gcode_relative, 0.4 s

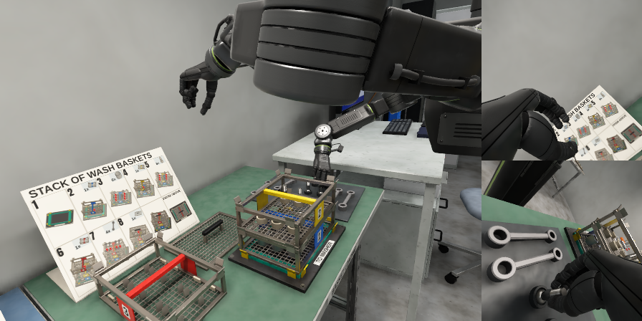R 456 -233 57, 18 11 -98, -50 86 0, 8, tips 13 28 105, 20 48 106, 6 48 107, -8 33 55, -18 33 50. L 559 279 432, 37 0 -93, -93 0 -37, 26, tips 12 -20 105, 20 -59 105, 5 -58 105, -9 -34 56, -18 -33 50. Base. Camera 97 729 502, 58 -75 -31, -80 -59 -8

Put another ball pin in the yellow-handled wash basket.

T1 G91 G1 X0.2 Y-0.6 Z12.5 A0.0 B0.0 C0.0 S0.0
T1 M100 (thumb) 0.9 6.2 -3.2
T1 M100 (index) -0.5 -0.9 -1.4
T1 M100 (middle) -0.8 -0.5 -2.1
T1 M100 (ring) 0.0 0.0 -3.1
T1 M100 (little) 0.5 -0.4 -1.4
